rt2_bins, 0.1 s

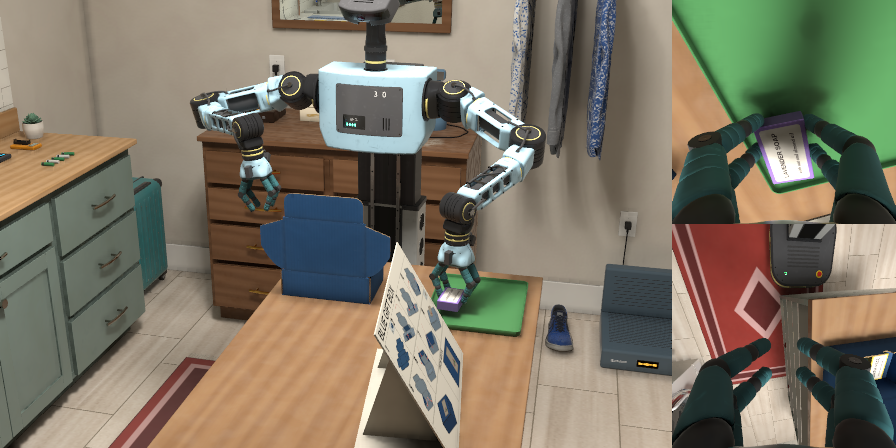R 338 -241 1019, -1 14 -99, -1 99 14, 26, tips 18 -21 131, 19 21 131, -19 21 131, -19 -22 131. L 489 339 903, 0 0 -100, 28 96 0, 38, tips 19 26 130, 19 -28 130, -19 -29 131, -19 34 131. Base. Camera 2437 726 1842, -88 -31 -36, -33 94 -1

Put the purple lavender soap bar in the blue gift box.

0 128 128 128 128 128 128 194 128 128 128 128 128 128 128 128 128 128 128 128 128 128 130 128 128 128 201 128 128 128 128 128 128 128 128 128 128 128 128 128 128 128
